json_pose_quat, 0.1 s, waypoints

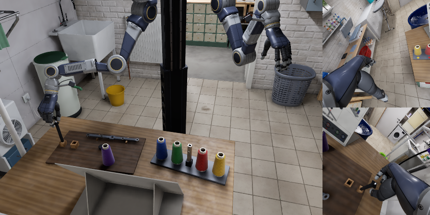R 282 -722 1031, 0 0 -100, 90 -44 0, 19, tips 15 23 124, 15 71 126, 6 43 74, -10 40 66, -21 39 60. L 514 232 1296, 0 0 -100, -100 0 0, 96, tips 15 12 123, 21 -106 124, 4 -106 125, -13 -107 122, -28 -104 102. Base. Camera 1337 -452 1756, -80 19 -57, 26 96 -4
{"right": {"position": [0.282, -0.722, 1.031], "rotation": [0.000, -0.849, -0.529, -0.003], "gripper": 0.019, "thumb": [0.015, 0.023, 0.124], "index": [0.015, 0.071, 0.126], "middle": [0.006, 0.043, 0.074], "ring": [-0.010, 0.040, 0.066], "little": [-0.021, 0.039, 0.060]}, "left": {"position": [0.514, 0.232, 1.296], "rotation": [0.001, 0.707, -0.707, -0.001], "gripper": 0.096, "thumb": [0.015, 0.012, 0.123], "index": [0.021, -0.106, 0.124], "middle": [0.004, -0.106, 0.125], "ring": [-0.013, -0.107, 0.122], "little": [-0.028, -0.104, 0.102]}, "base": [0.000, 0.000, 0.000]}

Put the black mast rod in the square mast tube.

{"right": {"position": [0.281, -0.723, 1.009], "rotation": [-0.001, -0.849, -0.528, 0.001], "gripper": 0.008, "thumb": [0.015, 0.031, 0.124], "index": [0.016, 0.061, 0.126], "ring": [-0.010, 0.040, 0.067]}, "left": {"rotation": [0.001, 0.707, -0.707, 0.000]}, "base": [0.000, 0.000, 0.001]}
